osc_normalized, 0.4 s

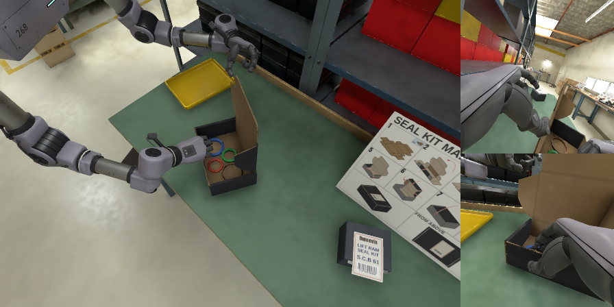R 458 -46 70, -8 52 -85, 84 50 23, 26, tips 15 26 124, 22 67 125, 5 68 125, -13 67 122, -33 68 109. L 574 146 252, 7 -91 -40, -91 10 -39, 42, tips 15 -7 119, 24 -86 121, 5 -44 74, -11 -40 66, -27 -38 59. Base. Camera 739 -502 841, -18 49 -85, 97 25 -6

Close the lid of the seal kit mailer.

[0.001, -0.004, -0.028, 0.000, 0.000, 0.000, 0.44, 0.000, 0.000, 0.000, 0.000, 0.000, 0.000, 0.000, 0.000, 0.000, 0.000, 0.000, 0.000, 0.000, 0.000, 0.000, 0.099, -0.031, -0.414, 0.000, 0.000, 0.000, 0.12, 0.000, 0.000, 0.000, 0.000, 0.000, 0.000, 0.000, 0.000, 0.000, 0.000, 0.000, 0.000, 0.000, 0.000, 0.000, 0.000, 0.000, 0.000]
